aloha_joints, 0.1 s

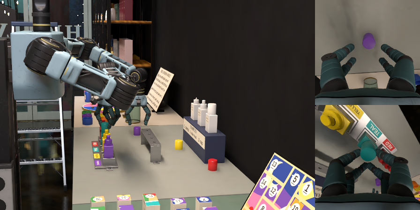R joints 63 0 -85 104 -118 96 148, 299 113 114, 4 8 -100, -67 74 3, 26, tips 19 -19 130, 19 23 130, -19 5 130, -19 -5 131. L joints 88 67 -111 100 -100 71 -150, 454 362 62, 1 9 -100, -99 11 0, 58, tips 19 37 131, 19 -37 131, -19 -37 131, -19 37 131. Torso joints 804. Base. Camera 177 -1595 523, 18 96 -19, 98 -18 2
[1.539, 1.165, -1.930, 1.750, -1.738, 1.236, -2.622, 0.52, 0.019, 0.037, 0.131, 0.019, -0.037, 0.131, -0.019, -0.037, 0.131, -0.019, 0.037, 0.131, 1.108, -0.003, -1.487, 1.809, -2.063, 1.681, 2.579, 0.23, 0.019, -0.019, 0.130, 0.019, 0.023, 0.130, -0.019, 0.005, 0.130, -0.019, -0.005, 0.131, 0.804, 0.000, 0.000, 0.000]

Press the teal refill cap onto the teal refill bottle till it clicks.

[1.539, 1.164, -1.930, 1.750, -1.738, 1.236, -2.623, 0.52, 0.019, 0.038, 0.131, 0.019, -0.036, 0.131, -0.019, -0.037, 0.131, -0.019, 0.037, 0.131, 1.103, -0.002, -1.494, 1.804, -2.069, 1.673, 2.577, 0.09, 0.019, 0.014, 0.111, 0.019, -0.026, 0.095, -0.019, -0.039, 0.086, -0.019, 0.039, 0.086, 0.804, 0.000, 0.000, 0.000]
